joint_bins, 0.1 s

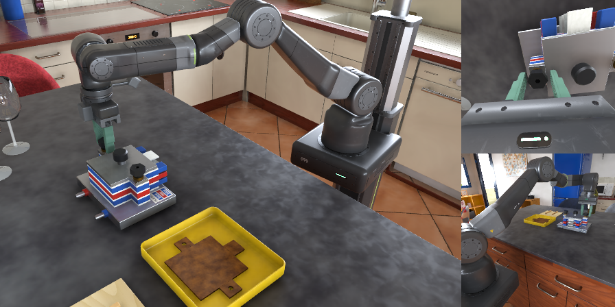R joints 22 64 26 0 90 168, 708 -337 116, 0 0 -100, 19 98 0, 42. Torso joints 529. Base. Camera 1164 431 628, -66 -53 -53, -65 76 4

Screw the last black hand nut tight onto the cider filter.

128 127 129 129 127 115 98 128 128 128 128
